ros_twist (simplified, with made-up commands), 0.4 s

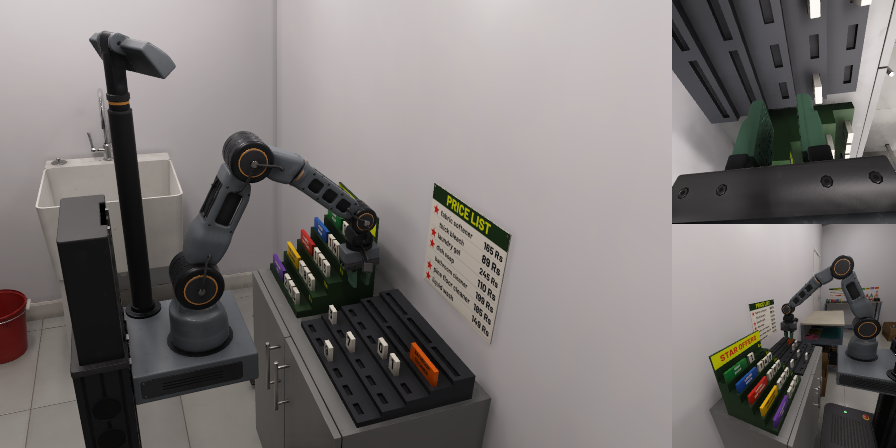R 486 11 203, 6 1 -100, -100 1 -6, 25. Base. Camera -90 -1188 978, 35 84 -42, 93 -37 4

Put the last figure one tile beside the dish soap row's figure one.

twist: {linear: {x: 0.016, y: -0.221, z: -0.055}, angular: {x: 0.01, y: 0.09, z: -0.01}}
gripper: {position: 0.025}
cmd_vel: {linear: {x: 0.000, y: 0.000}, angular: {z: 0.000}}
